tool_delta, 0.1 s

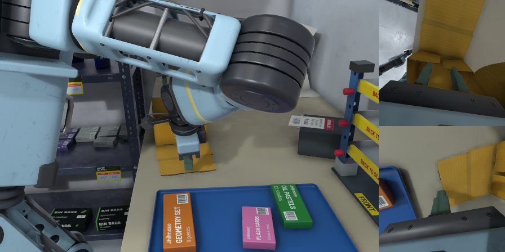R -22 420 731, 1 96 29, -13 -28 95, 0. L -70 366 1131, 0 100 0, 99 0 13, 44. Base. Camera 454, -2 40 92, 100 5 0

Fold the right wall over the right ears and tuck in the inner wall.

R499493505517504497501 L504498509501500500502 B500500500
